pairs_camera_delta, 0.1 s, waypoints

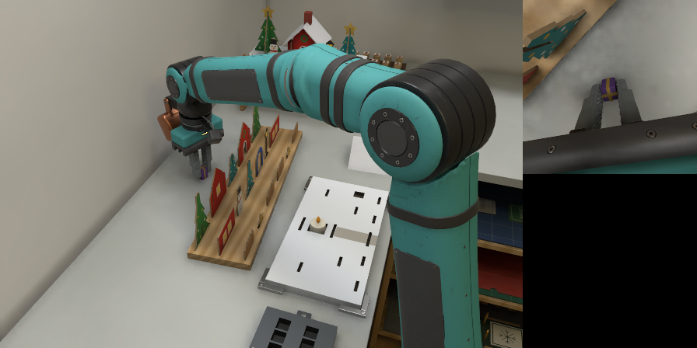R -137 -12 1105, 2 80 60, -70 44 -57, 20. Camera 1497, -1 -80 -60

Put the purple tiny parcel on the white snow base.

position x=+0 y=+0 z=+0 rotation rx=+0.2 ry=-0.2 rz=+0.0 grip=-5
